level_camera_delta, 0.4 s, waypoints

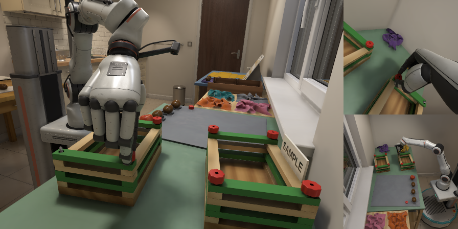R -82 216 392, 0 100 0, -1 0 -100, 10, tips 22 45 176, 23 88 178, 9 64 99, -14 59 88, -31 57 79. Base. Camera 347, 1 32 95, 100 -4 0

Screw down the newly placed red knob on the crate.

R501499501500500500506t498496500i501504500m500500499r500500500l500501499 B500500500
